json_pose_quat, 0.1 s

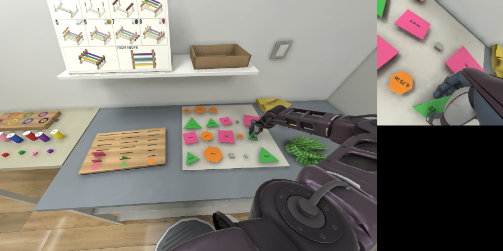R 332 -547 25, -22 15 -96, 79 -55 -27, 23, tips 13 21 105, 20 57 105, 5 57 105, -8 34 55, -18 33 50. Base. Head -28 47. Camera 120 -41 563, 60 -32 -73, -47 -88 0
{"arm": {"position": [0.332, -0.547, 0.025], "rotation": [0.120, -0.878, -0.460, 0.061], "gripper": 0.023, "thumb": [0.013, 0.021, 0.105], "index": [0.020, 0.057, 0.105], "middle": [0.005, 0.057, 0.105], "ring": [-0.008, 0.034, 0.055], "little": [-0.018, 0.033, 0.050]}, "base": [0.000, 0.000, 0.000], "head": [-0.489, 0.819]}

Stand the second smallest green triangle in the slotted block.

{"arm": {"position": [0.332, -0.549, 0.026], "rotation": [0.152, -0.873, -0.456, 0.083], "gripper": 0.018, "thumb": [0.013, 0.021, 0.104], "index": [0.020, 0.052, 0.105], "middle": [0.005, 0.052, 0.105]}, "head": [-0.491, 0.819]}
